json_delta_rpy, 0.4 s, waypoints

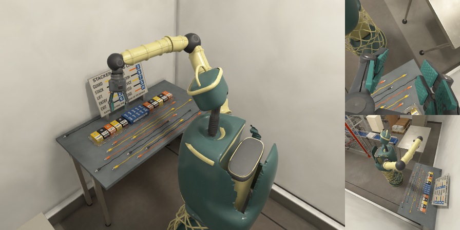R 528 115 1419, -23 31 -92, 81 59 0, 60. Base. Camera -263 829 2212, 42 -65 -63, -83 -55 1

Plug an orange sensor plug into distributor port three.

{"arm": {"position": {"x": 65.6, "y": -42.0, "z": -121.0}, "rotation": {"roll": 10.8, "pitch": 17.8, "yaw": -14.4}}}
